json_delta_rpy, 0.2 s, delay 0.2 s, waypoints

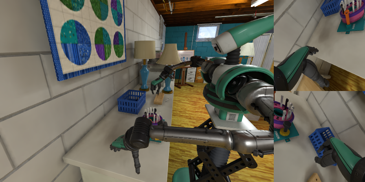R 448 -216 169, 6 -8 -99, 87 49 1, 8, tips 15 31 124, 15 63 126, 6 44 74, -10 40 66, -21 39 60. L 445 456 136, 0 1 -100, -77 63 0, 96, tips 15 17 120, 21 -111 122, 4 -112 123, -12 -112 118, -28 -109 99. Base. Camera 303 800 548, 28 -90 -34, -96 -29 -1

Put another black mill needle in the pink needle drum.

{"right": {"position": {"x": 3.0, "y": -208.6, "z": -9.1}, "rotation": {"roll": -3.8, "pitch": -1.3, "yaw": -21.2}, "thumb": {"thumb_x": -0.2, "thumb_y": -0.2, "thumb_z": 0.0}, "index": {"index_x": -0.2, "index_y": -0.2, "index_z": -0.1}, "middle": {"middle_x": 0.0, "middle_y": 0.1, "middle_z": 0.0}, "ring": {"ring_x": 0.0, "ring_y": 0.3, "ring_z": 0.4}, "little": {"little_x": 0.8, "little_y": -0.2, "little_z": 0.1}}, "left": {"position": {"x": 0.0, "y": 0.0, "z": 0.1}, "rotation": {"roll": 0.1, "pitch": 0.3, "yaw": 0.0}, "thumb": {"thumb_x": 0.1, "thumb_y": 0.3, "thumb_z": -0.1}, "middle": {"middle_x": 0.5, "middle_y": -0.1, "middle_z": -0.8}, "ring": {"ring_x": 0.0, "ring_y": 0.2, "ring_z": 0.1}, "little": {"little_x": 0.0, "little_y": 0.1, "little_z": 0.1}}, "base": {"forward": 0.2, "left": -0.1, "turn_left": -0.1}}
